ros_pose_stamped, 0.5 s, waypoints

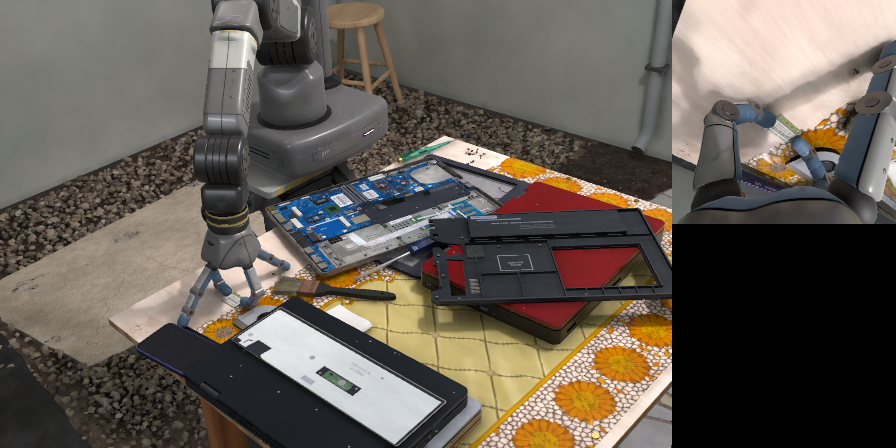R 311 -388 719, 1 -8 -100, 100 2 1, 27, tips 0 -20 110, 100 0 105, 0 20 110, -94 0 110. Camera 1120 -898 1410, -64 57 -52, 70 71 -7
pose: {position: {x: 0.3110, y: -0.3876, z: 0.7186}, orientation: {x: 0.699, y: 0.714, z: -0.025, w: 0.031}}
gripper: {position: 0.0270}
thumb: {thumb_x: 0.0000, thumb_y: -0.0200, thumb_z: 0.1102}
index: {index_x: 0.1000, index_y: 0.0000, index_z: 0.1048}
middle: {middle_x: 0.0000, middle_y: 0.0204, middle_z: 0.1100}
ring: {ring_x: -0.0942, ring_y: 0.0000, ring_z: 0.1099}

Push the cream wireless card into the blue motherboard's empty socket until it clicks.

pose: {position: {x: 0.3107, y: -0.3871, z: 0.7221}, orientation: {x: 0.699, y: 0.714, z: -0.030, w: 0.034}}
gripper: {position: 0.0121}
thumb: {thumb_x: 0.0000, thumb_y: -0.0178, thumb_z: 0.1091}
index: {index_x: 0.0931, index_y: 0.0000, index_z: 0.1113}
middle: {middle_x: 0.0000, middle_y: 0.0156, middle_z: 0.1079}
ring: {ring_x: -0.0892, ring_y: 0.0000, ring_z: 0.1139}
